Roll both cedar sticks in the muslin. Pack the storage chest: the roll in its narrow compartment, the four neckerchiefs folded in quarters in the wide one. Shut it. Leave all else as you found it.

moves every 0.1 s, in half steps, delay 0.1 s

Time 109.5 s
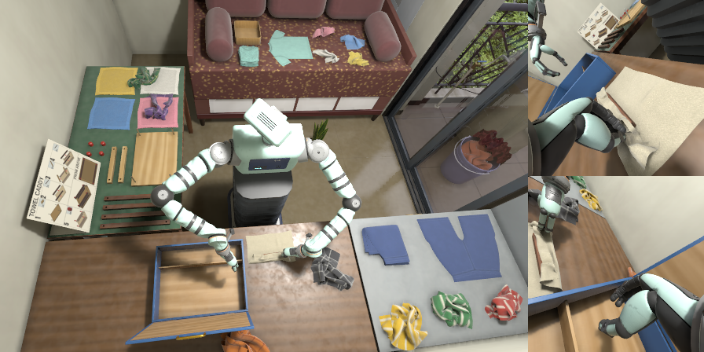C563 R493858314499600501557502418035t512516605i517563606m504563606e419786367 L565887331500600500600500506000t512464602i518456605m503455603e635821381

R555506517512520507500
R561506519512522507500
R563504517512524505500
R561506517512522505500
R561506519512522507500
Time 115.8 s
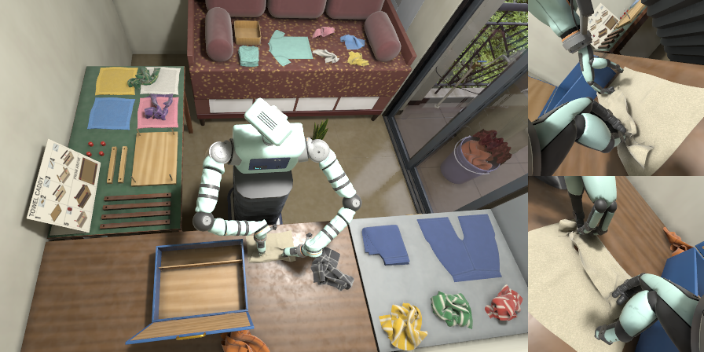C563 R529888343496594533510533406048t512508605i517571606m504566605e461807348 L565886332500600500600500506000t512463602i518456605m503455603e635821381

R501498516m500504500
R503488512
R508482508m500501500
R508480504m500499500
R508480502
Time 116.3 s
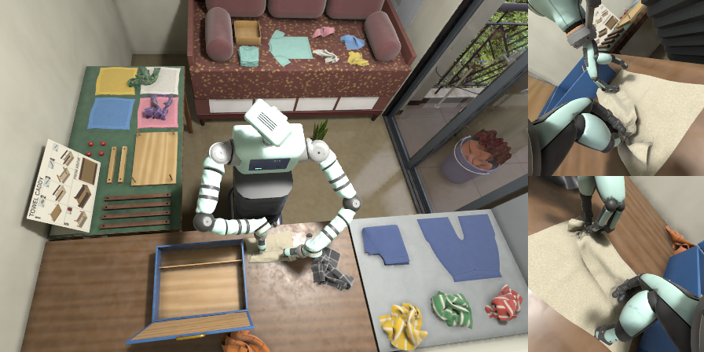C563 R530888347496594534510534407052t512507605i517571606m503572605e462807348 L565887331500600500600500506000t512463602i518456605m503455603e635821381

R508480502
R508482502m500499500
R508484502
R506486502
R502488502
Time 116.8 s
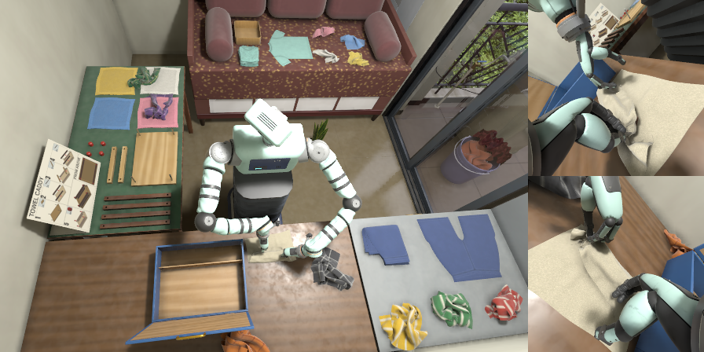C563 R533883347496594534510535407051t512507605i517571606m503571605e463804347 L565887331500600500600500506000t512463602i518456605m503455603e635821381

R502492502
hold
hold
hold
R496496504498496498500t500505500i500495500m500494500 L500498504
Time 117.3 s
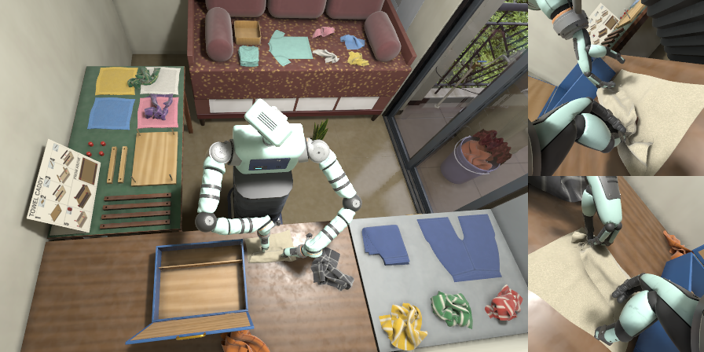C563 R533883347496594534510535407051t512507605i517571606m503571605e464804347 L565887331500600500600500506000t512463602i518456605m503455603e635821381

R496496506496490498500t500511500i500489500m500489500 L500498508
R494498506494482498500t501503500i500498500m500499500 L497498510
R491498510492476498500t501508499i500496499m500498499 L497500512
R491498510492474498500t500502500i500496500m500496500 L499502514
R491500510492476498500t500504500m500495500 L499500514
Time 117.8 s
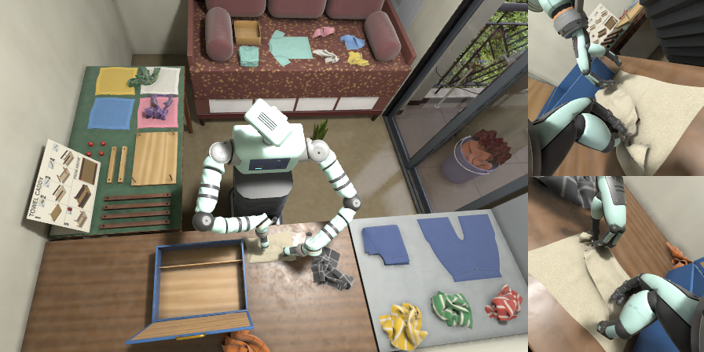C563 R532882348493596529525529408036t513516604i517564605m503565605e461804348 L565887333500600500600500506000t512463602i518456605m503455603e636821382

R491500510492476496500t499500500i500499500m500501500 L499500514
R491498510492474496500t500507499i500496499m500499499 L499500514
R489498509492474498500t500501500i500499500m500498500 L499500512
R489498509492476498500t500503500i500497500m500498500 L499500512
R492498508494480498500t500498500i500501500 L497500512
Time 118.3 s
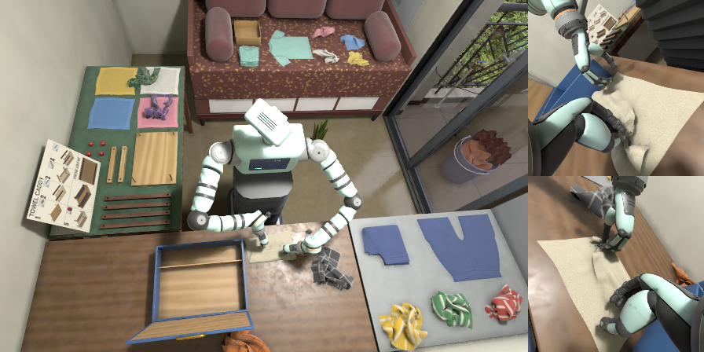C563 R529883350490598518549521416027t513520604i517559605m504560605e454805349 L565888337500600500600500506000t512463602i518456605m503455603e637821384

R496498508494484498500t500499500 L497500510
R496498506496488498500
R496498504498494498500 L500498504
L500498504
R500498502500498500500
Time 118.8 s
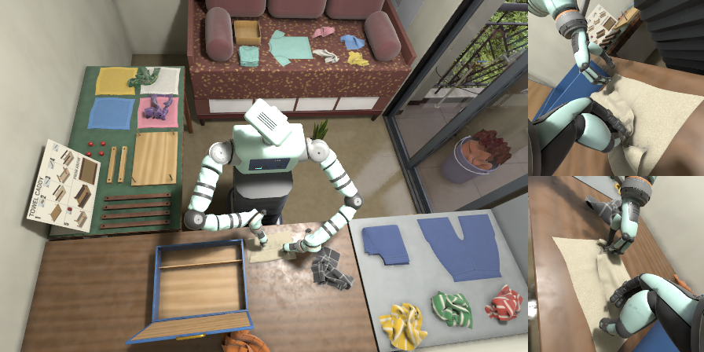C563 R528883351490598514558517420028t513519604i517560605m504560605e452806350 L565889338500600500600500507000t512463602i518456605m503455603e638821384

hold
hold
R498498504498496498500
R496500504496488498500 Lt502493497i499505497m501500500
R494500506496480496500 Lt501505501i500496500m500493502
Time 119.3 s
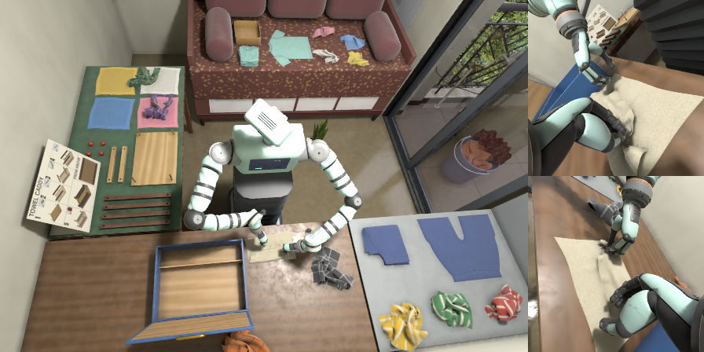C563 R528883351490599512562516423028t513519604i517560605m504560605e451806350 L565889338500600500600500506000t512463602i517456605m504455603e638821384

R492500508494476494500e482494505 Lt501515502i500487501m500486502
R492502508494474494500 Lt501518502i500485501m499487501
R494502506494472494500 L500494502m500491500
R492502506494472494500
R492502506494474494500
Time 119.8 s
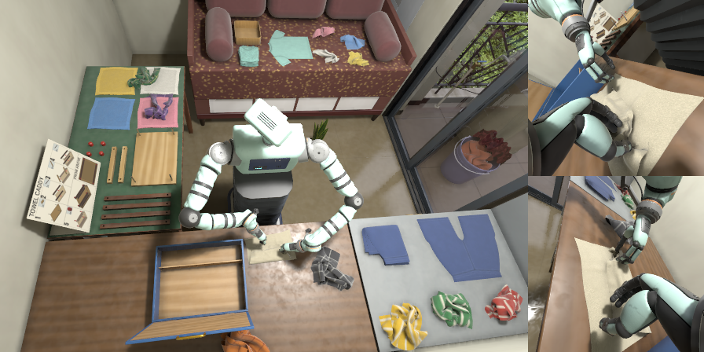C563 R526884352493600506578509438028t513519604i517560605m504560605e446805352 L565888338500600500600500506027t513480604i517441605m503441605e638821384

R492502506494474492500 L500494502
R492504506496472492500 L500492502
R492504506498472494500 L500490502500498500500
R494504506498474494500 L500488504
R494504506498474496500 L500482504500496500500
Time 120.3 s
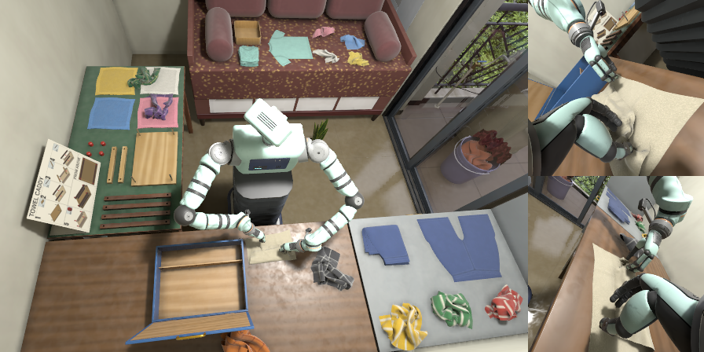C563 R524886353499600500593501463028t513519604i517560605m504560605e441803354 L565887338500600500600500507029t513481604i517440605m504440605e639820384

R492504504500472500500 L500476506500492500500
R494504504500476500500 L500478506500492500500
R496504504500482500500 L500482504500494500500
R496502502500488500500 L500486504
R498500502500492500500 L500488504500498500500
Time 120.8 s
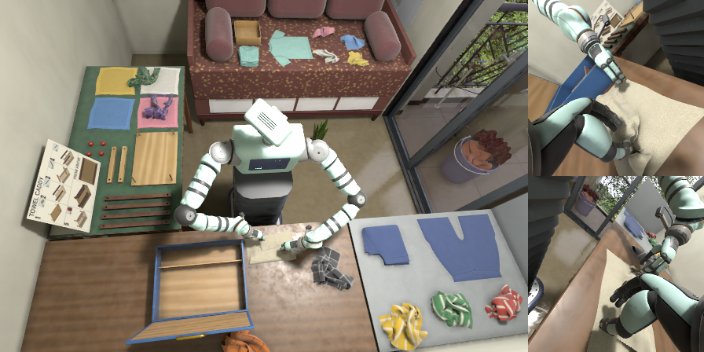C563 R523888353500600500598500482028t513519604i517560605m504560605e443798352 L565882339500600500599500513029t513481604i517440605m504440605e641817385

hold
hold
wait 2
R500496502500498500500 L497500512500494500500
R500498502 L497502526500490500500
R500498502500496498500 L498502540498486500500
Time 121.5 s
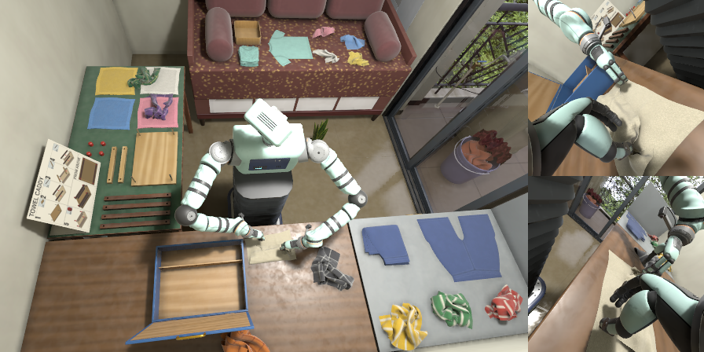C563 R523888353500600500599500485028t513519604i517560605m504560605e444797351 L565882340500600500599500515029t513481604i517440605m504440605e642817386

R500498502500494498500 L497504550498480500500
R498498502500496498500 L497506554500478500500
R498500502500496498500 L497506554502478500500
R500500500500494496500 L497506552500478500500
R500500500 L495508550500480502500
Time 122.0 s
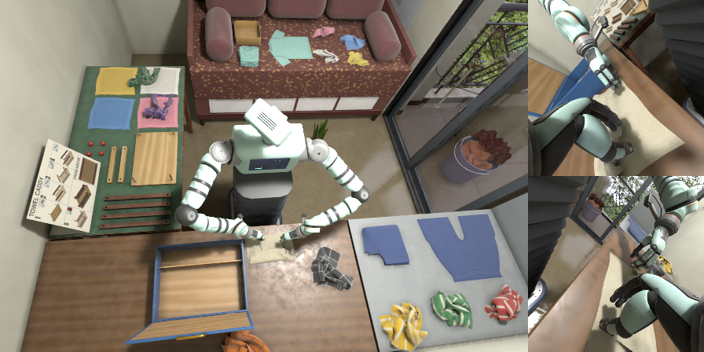C563 R523888353502600500599498488028t513519604i517560605m504560605e444797351 L564884353501600500594499533029t513481604i517440605m504440605e647818393

R500502500498496498500 L495516546500482502500
R500506502498494500500 L496524538498484502500
R500512502 L499528524498490502500
R498514502 L499528512500496502500
R498512502 L498522506
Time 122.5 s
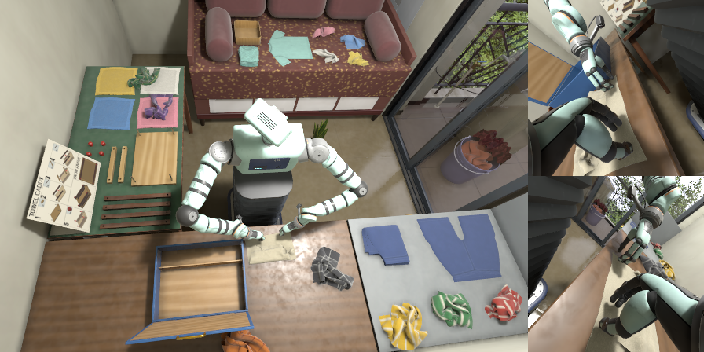C563 R523891353503600500600497493028t513519604i517560605m504560605e445799351 L564890363499600499588502548029t513481604i517440605m504440605e649828404

R498508500 L498512502
R500504502
hold
R500498502 L500498502
hold
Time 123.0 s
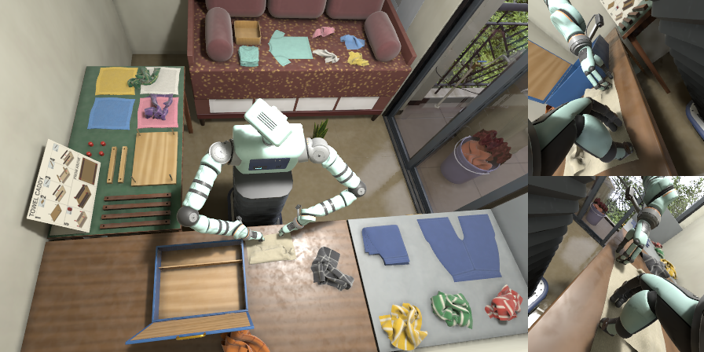C563 R523893353503600500600497493028t513519604i517560605m504560605e445800351 L563893363498600499588502548029t513481604i517440605m504440605e648829404

hold
L500498502
R500498502 L500500502
R500500502
L500500502
R498500502
hold
L498500502
hold
Rt501499501 Lt500500501
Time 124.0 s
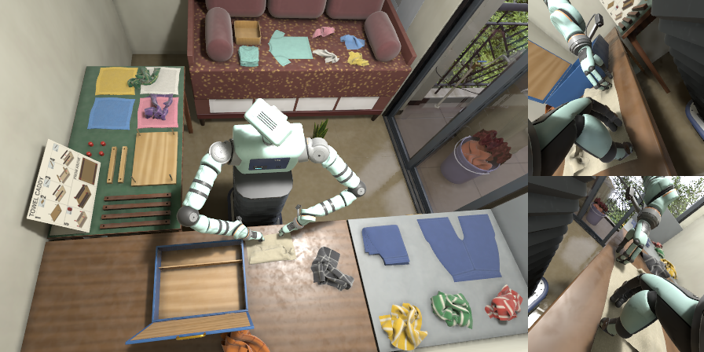C563 R523893353503600500600497493028t512520604i517560605m504560605e445800351 L563893363499600499588502548029t512481605i517440605m504440605e648829404

hold
R500500502t500501500i500498500m500498500 Lt500498500i500503500m500502500
R502502502t500505500i500496500m500495500 L498500500t500494500i500505500m500504500
R504500500 L496500500i500505500m500504500
R506500500i500496500m500495500 L494500498i500505500m500504500
R508500500t500505500i500496500m500495500 L492500498t500495500i500505500m500504500
R506500500i500496500m500495500 L492500498t500495500i500505500m500504500
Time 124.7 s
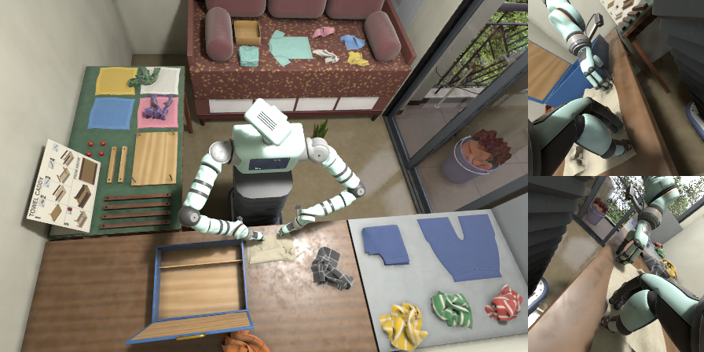C563 R524893353503600500600497493019t512523605i517555605m504555605e446800351 L563893363499600499588501548019t512477605i517446605m504445605e648829404

R506500500t500505500i500496500m500495500 L492500498t501494500i500506500m500504500
R506500500t501505500i500496500m500495500 L494500498t501494500i500506500m500504500
R506498500t501505500i500496500m500495500 L494500498t501494500i500506500m500504501
R506500500t500505500i500496500m500495500 L494500498t500494499i500506499m500505500
R506500500t500505500i500495500m500495500 L494500498t500494500i500506499m500505500
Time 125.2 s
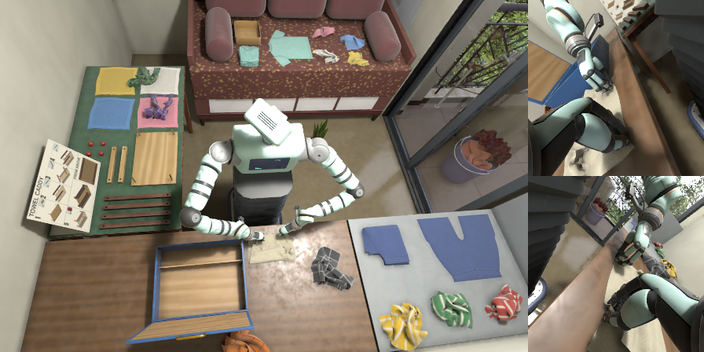C563 R526893353503600500600497493006t513530605i517549605m504547605e447801350 L561893362498600499588502548005t513470605i517454606m504451606e646830403

R506498502t500505500i500495500m500495500 L492500498t500494500i500505499m500506500
R506498502t500505500i500495500m500495500 L492500498t500494500i500505499m500505500
R504500500t500506500i500494500m500494500 Lt500498499m500506500
Rt501504499i500493498 Li500505498m500506499
Rt501508498i500495499m500497499 Lt501488497i499506498m500503498
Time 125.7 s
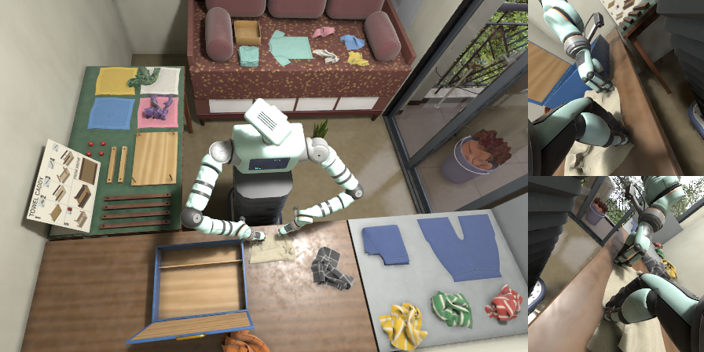C563 R527893353503600500600497493000t512531606i518543606m503541607e449801350 L560893361498600499588502548000t512469606i518458606m504459606e645831402

Rt501516495i499492497m500495497 Lt502481494i499509496m500504497
Rt502523493i499489496m501493496 Lt502476492i499512495m500505497
Rt502524492i498487495m501492496 Lm500505497
hold
Rt503524491 Lt501479492m501505497
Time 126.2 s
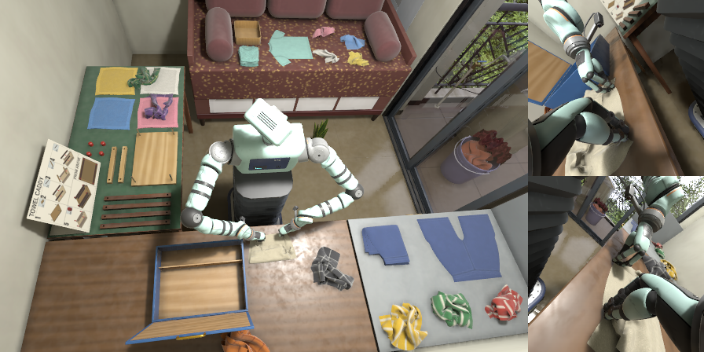C563 R527893353503600500600497493000t512534606i521538604m503541607e449801350 L560893361498600499588502548000t513462605i522461604m503459605e645831402

Lt502485494
hold
Lt502486494i495508496m501507497
hold
hold
R500496500502500500500 L500492498502500500500t501485494
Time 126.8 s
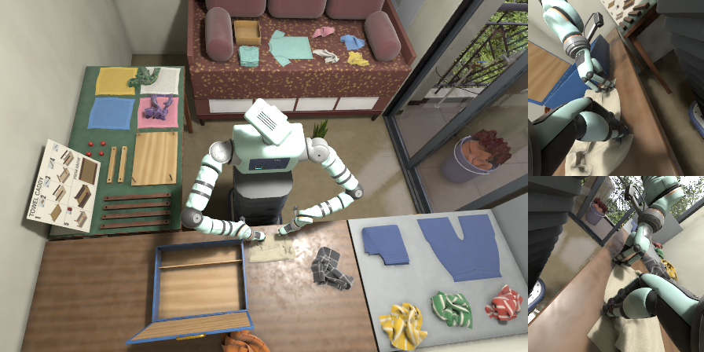C563 R527893353503600499600497493000t512538605i520537604m502541607e449801350 L560894361498600499588502548000t514458604i521462604m505459605e645831402

R500490496506500502500 L500484494504502498500
R501480490508498502500m502491495 L501476490506502498500
R501474488508498504500 L501468486508504500500t501484493
R501474488510498505500 L501466484510506501500
R501474486512498503500 L501468480512506501500
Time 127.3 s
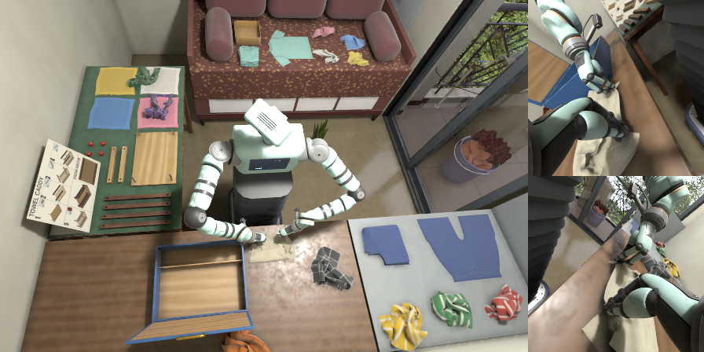C563 R527889350500600507600500494000t514539605i521538604m504542607e456790347 L560887358499600506589498545000t514458604i521462604m505460605e645824395

R501476484512496503500 L503472476512506501500
R501478482512496503500 L503474474512506501500
R501480480512496501500 L503474474512506503500
R501480480512498501500 L503474474514506503500
R501482478514498501500 L504478472514506503500
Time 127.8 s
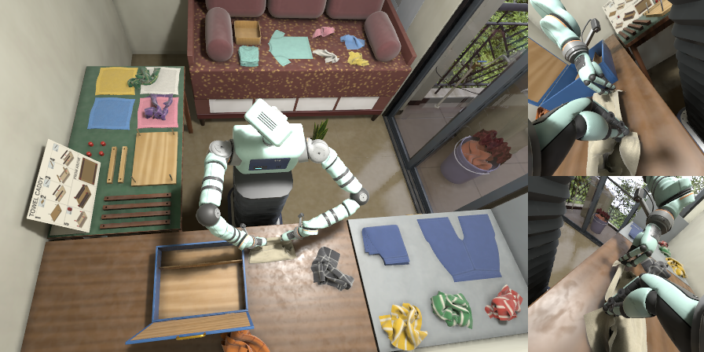C563 R528884345499598517600501497000t514540605i521538604m504542607e468779346 L561881352498599517592495540000t514458604i521462604m505460605e644817389

R499486476514496503500 L502482468514506503500
R501490476514496503500 L504486466514506503500
R501492476514496501500e528508502 L504490466512506503500
R501494474512496501500e516518499 L502494466512506503500
R499498476514498501500e514524499 L502496466514506503500
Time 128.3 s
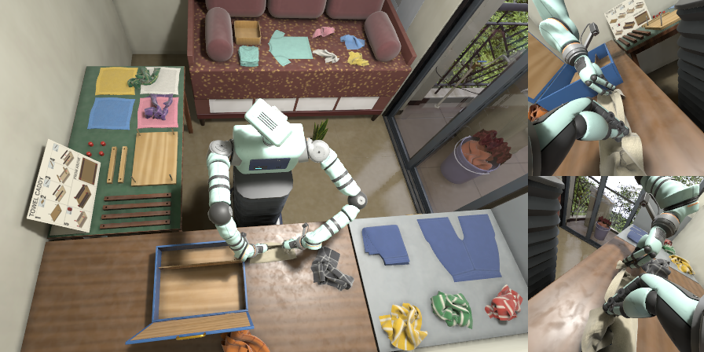C563 R528881338497595531600503501000t514540605i521538604m504542607e481776347 L562878342497595531594493533000t514458604i521462604m505460605e638815381

R499502476514498501500e512532499 L502502466514506503500
R501502476512500501500e510538497 L502506466512506503500
R501504478512500501500e510538499 L504510468512506503500
R501506478514500501500e510546499 L504512470512504503500
R501510478514500501500e510552501 L502514470512502503500
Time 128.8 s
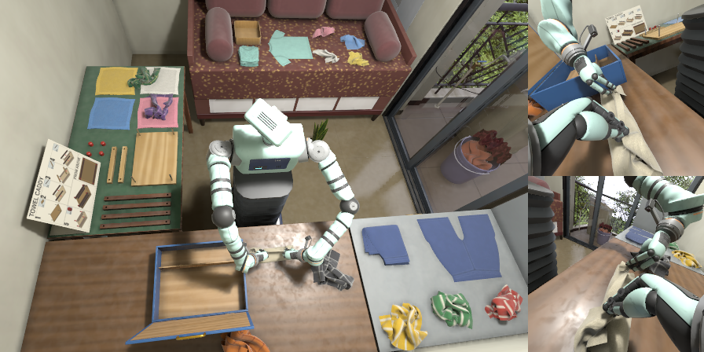C563 R529882332496590543600504503000t514541604i521538604m504542607e483783346 L563880333496590542596492527000t514458604i521462604m505460605e630818376

R501510480512500501500e510554503 L502518472512502503500
R501508484510500501500e508550504 L501516476510500501500
R501506488508502500500e504544504 L501512484508500498500
R500504494e502534502 L501508490504500500500
R500502496502500500500e500526504 L500504494502500500500
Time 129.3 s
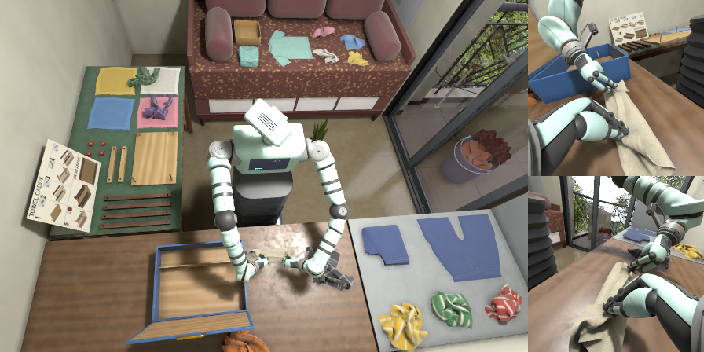C563 R529885326495585552600504503000t514541604i522539604m504542607e485796347 L564885326494585552596491525000t514458604i521462604m505460605e616821370

Re500520502
hold
hold
hold
R498496504500506504500 L500496504500494496500
R496494504498510506500 L500494504498488494500
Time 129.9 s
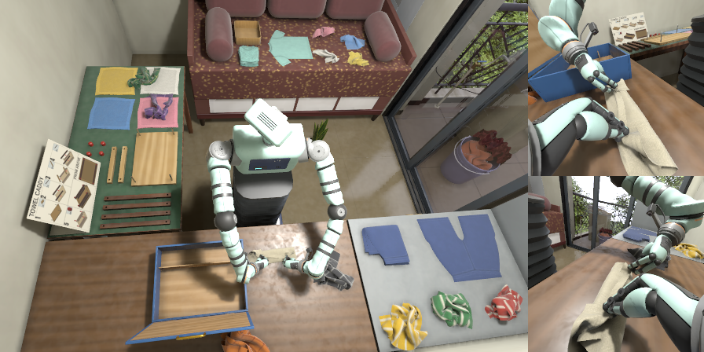C563 R529885326495585553600504503000t514541604i522539604m504542607e485798347 L564885326495585552596491525000t514458604i521462604m505460605e615821370

R496492504496516508500e482482493 L500492504498484492500
R498492504495520512500e476478495 L500492506499480488500
R498492504495522514500e480478495 L502492506499476486500
R498492504495522512500e482478497 L502490504499476486500
R498492504495522512500e482478499 L500490504499478488500
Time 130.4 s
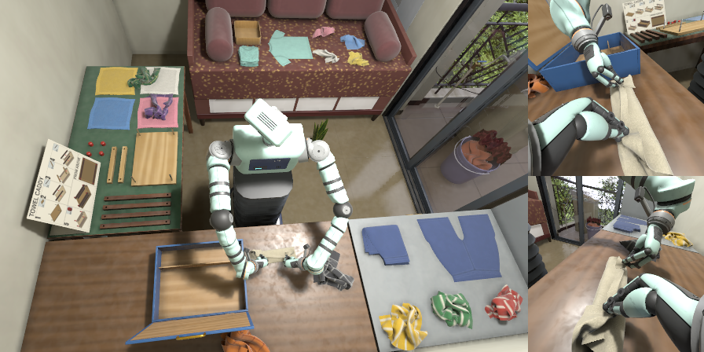C563 R529884327495586551598515484000t514541604i522539604m504542607e479789346 L564884327494586550588481543000t514458604i521462604m505460605e624817372

R496492504495522514500e488478499 L500492506499478488500
R496492504497522512500e492480500 L502492506499476486500
R498492504497522512500e492480502 L502492504499476486500
R498492504495522514500e498478502 L500492504499478488500
R498494504495522512500e508478502 L502492502499478486500
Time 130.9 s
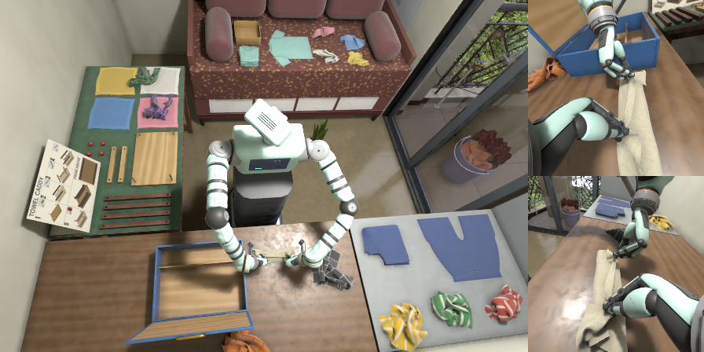C563 R528883327496587549590525463000t514541604i522539604m504542607e476782346 L565883327495587548574471561000t514458604i521462604m505460605e628811372

R496496502495522512500 L502496500499476486500
R498498498495524512500 L502498498497476488500
R498500498495524512500 L502500496497478488500
R498500498495522512500 L502500496499478488500
R498500496495522512500 L502500498499476488500
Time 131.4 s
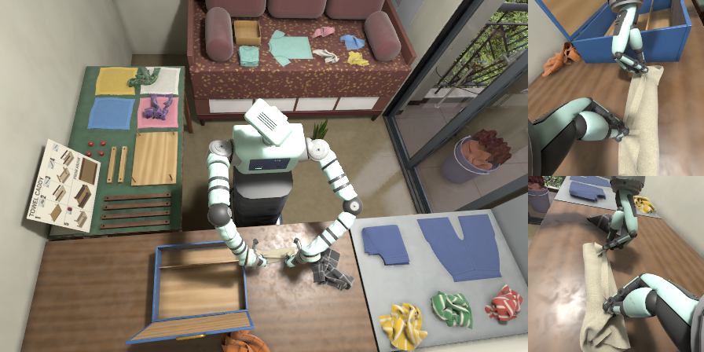C563 R528883326496589546577532445000t515542604i522539604m504542607e480777346 L565883326495589545556465575000t514458604i521462604m505460605e629806371

R496498496495522512500 L502498496497476488500
R498498498495522512500 L502500496499476486500
R498500498495524512500e524494505 L502500494499476486500
R496500496495522512500e512498503 L502502494499476488500
R496502496497520510500e514502503 L500502494497480488500
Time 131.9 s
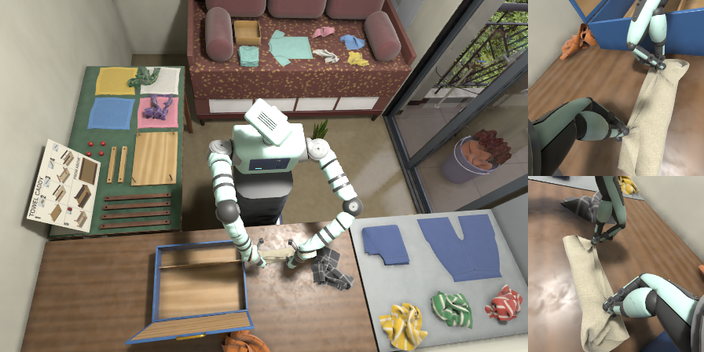C563 R528884325496590544560537429000t515542604i522539605m504542607e487773348 L566884324495590543533461586000t514457604i521462604m505460605e626802369

R498504496498512506500 L500504496498488492500
R500502496 L500504496t501487494
R500502496 L500506498
R500502498 L500502498
L500500500
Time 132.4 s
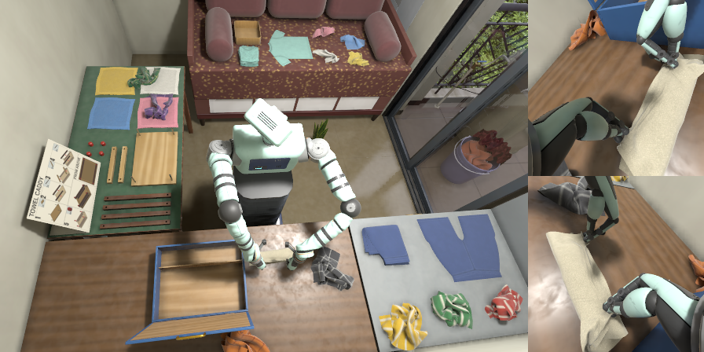C563 R528885323496590542551538423000t515542604i522539605m504542607e490774349 L566886323496591542522460589000t514455603i522461604m505462605e624801367

hold
L498496502
hold
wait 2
R500498500500498500500 L500498500
R500498498500496498500 L500500498
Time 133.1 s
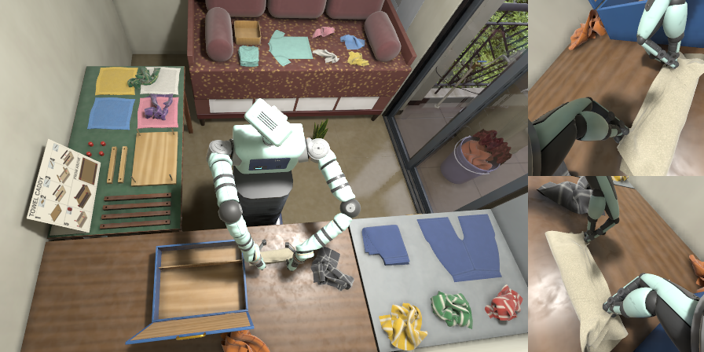C563 R528886323496590543551538423000t515542604i522539605m504542607e490775348 L566886322496591542522460589000t514455603i522461604m505462605e624802367

R500498494500492496500 L498502494
R498500492500490496500 L498502492
R498502494500494496500 L500504494
R500502494 L502504494
R498500496 L500504496
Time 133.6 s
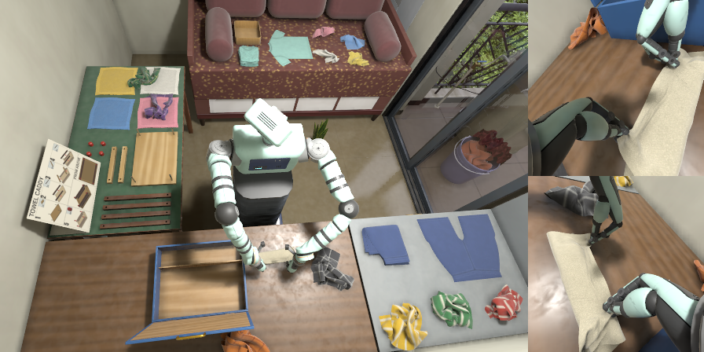C563 R528887321496590543557537427000t515542604i522539605m504542607e486777347 L566888320496591542522460589000t514455603i522461604m505462604e622803367

R498500498498498500500 L500502498
R500498498 L498500500
R500498500 L498500502
hold
hold
